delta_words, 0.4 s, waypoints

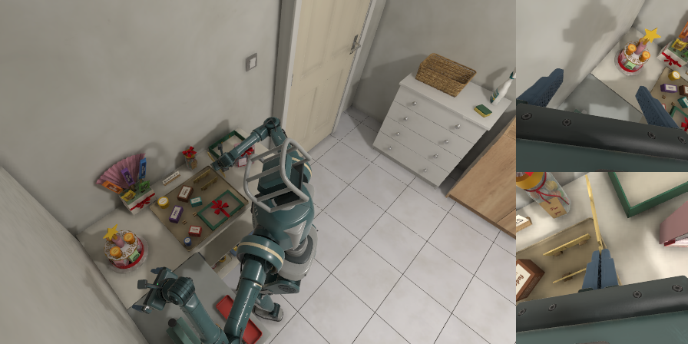R -191 1376 1076, -31 84 46, 84 1 55, 2. L -346 1059 311, -71 67 22, 30 0 96, 110. Base. Camera 1494, 2 80 60, 100 -2 0

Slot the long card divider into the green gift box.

R right 2 down 5 away 75 cw 27 close 2 L right 0 B500500500
